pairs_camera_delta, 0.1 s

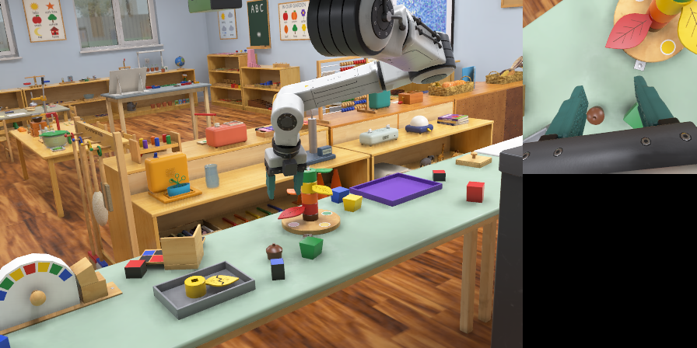R 58 42 1314, -1 81 59, 97 -14 21, 60. Base. Camera 1368, -7 -96 -28

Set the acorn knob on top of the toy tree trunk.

position x=-15 y=+28 z=-24 rotation rx=-6.7 ry=-5.9 rz=-3.8 | base forward=+0 left=+0 turn_left=+0.0
